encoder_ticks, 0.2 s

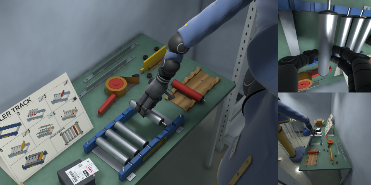R joints 24 97 -65 124 -30 -13 49, 480 -558 135, 33 17 -93, 46 83 32, 31, tips 0 -26 175, 15 27 178, -15 27 177. Torso joints 888. Base. Camera 281 603 1460, 14 -68 -72, -98 -20 1
2325,3147,1314,3454,1712,1899,2604,31,0,-26,175,15,27,178,-15,27,177,888,0,0,2048

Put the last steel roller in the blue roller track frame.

2315,3112,1298,3433,1774,1912,2586,16,0,0,164,15,5,171,-15,6,171,888,0,0,2048
